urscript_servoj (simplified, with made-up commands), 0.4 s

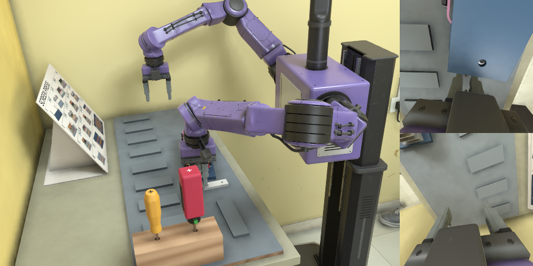R joints 147 29 29 87 -13 -91 -37, 543 -254 144, 0 0 -100, 100 -3 0, 70. L joints 128 49 56 116 -43 -91 -7, 446 186 45, 0 0 -100, -100 2 0, 19. Torso joints 657. Base. Camera 514 1118 662, -7 -89 -45, -99 11 -6
right: servoj([2.5625, 0.5002, 0.5076, 1.5137, -0.2196, -1.5862, -0.6519])
right: rq_move(66)
left: servoj([2.2326, 0.8480, 0.9712, 2.0226, -0.7457, -1.5894, -0.1217])
left: rq_move(204)
set_torso([0.657])
set_base([0.000, 0.000, 0.0000])

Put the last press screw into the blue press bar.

right: servoj([2.5632, 0.5001, 0.5078, 1.5131, -0.2183, -1.5878, -0.6515])
left: servoj([2.2212, 0.8493, 0.9658, 2.0285, -0.7655, -1.5756, -0.1160])
set_base([0.000, 0.000, 0.0002])
